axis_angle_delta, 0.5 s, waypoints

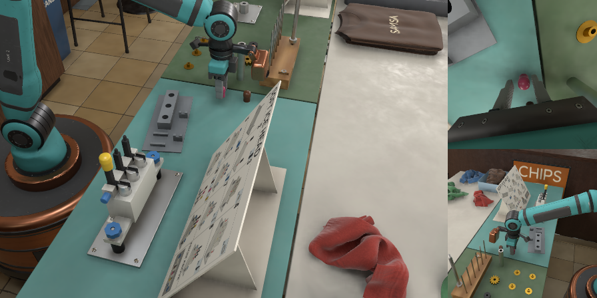R 688 188 825, 0 0 -100, -10 99 0, 38. Camera 1051 -753 1572, -25 67 -70, 93 36 0

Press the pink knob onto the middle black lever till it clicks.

position: 0.0 0.0 -0.1; gripper: 0.0
